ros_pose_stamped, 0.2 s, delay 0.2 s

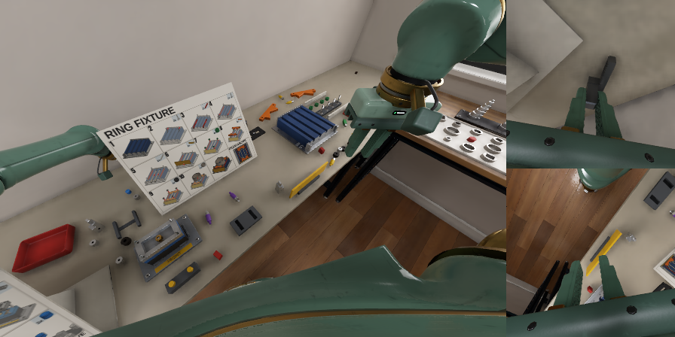R 308 -292 294, 0 0 -100, 30 95 0, 24. L 648 296 37, 34 -24 -91, 52 85 -3, 14. Base. Camera 126 -19 551, 59 -15 -80, -25 -97 0
right_pose: {position: {x: 0.3078, y: -0.2925, z: 0.2945}, orientation: {x: -0.151, y: -0.989, z: -0.001, w: 0.000}}
right_gripper: {position: 0.0238}
left_pose: {position: {x: 0.6476, y: 0.2964, z: 0.0370}, orientation: {x: 0.263, y: 0.941, z: -0.071, w: 0.203}}
left_gripper: {position: 0.0138}
base: {forward: 0.0000, left: 0.0000, turn_left: 0.000}

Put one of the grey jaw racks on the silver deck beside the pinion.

right_pose: {position: {x: 0.3076, y: -0.2924, z: 0.2947}, orientation: {x: -0.151, y: -0.989, z: -0.001, w: 0.000}}
left_pose: {position: {x: 0.6331, y: 0.3209, z: 0.1172}, orientation: {x: 0.282, y: 0.936, z: -0.070, w: 0.198}}
left_gripper: {position: 0.0000}
base: {forward: 0.0002, left: 0.0000, turn_left: 0.000}
